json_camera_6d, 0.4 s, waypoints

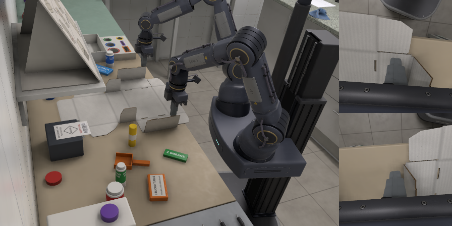R -126 -227 1592, -11 80 59, 39 58 -72, 0. L 15 1 1336, -11 80 58, 39 58 -72, 0. Base. Camera 826, 11 -80 -59
{"right": {"position": [-0.126, -0.227, 1.592], "rotation": [0.915, -0.149, 0.375, 0.388, 0.577, -0.718], "gripper": 0.000}, "left": {"position": [0.015, 0.001, 1.336], "rotation": [0.912, -0.150, 0.382, 0.395, 0.576, -0.716], "gripper": 0.000}, "base": [0.000, 0.000, 0.000]}

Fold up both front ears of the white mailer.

{"right": {"position": [-0.098, -0.198, 1.615], "rotation": [0.916, -0.150, 0.373, 0.388, 0.577, -0.719], "gripper": 0.000}, "left": {"position": [0.059, 0.036, 1.324], "rotation": [0.912, -0.154, 0.380, 0.395, 0.575, -0.716], "gripper": 0.000}, "base": [0.000, 0.000, 0.000]}
